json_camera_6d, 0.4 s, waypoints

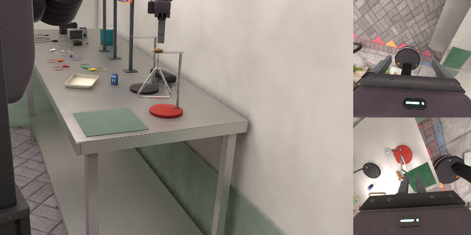R -50 -252 1295, -6 93 37, 3 37 -93, 18. L -637 -305 1069, -6 93 37, 82 -16 55, 110. Camera 522, 6 -93 -37
{"right": {"position": [-0.050, -0.252, 1.295], "rotation": [0.997, 0.047, 0.055, 0.034, 0.370, -0.928], "gripper": 0.018}, "left": {"position": [-0.637, -0.305, 1.069], "rotation": [-0.567, -0.338, 0.751, 0.821, -0.160, 0.548], "gripper": 0.110}}

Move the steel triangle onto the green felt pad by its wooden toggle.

{"right": {"position": [-0.058, -0.267, 1.332], "rotation": [0.929, -0.080, 0.360, 0.363, 0.371, -0.855], "gripper": 0.018}, "left": {"position": [-0.636, -0.305, 1.069], "rotation": [-0.567, -0.339, 0.751, 0.821, -0.161, 0.548], "gripper": 0.110}}
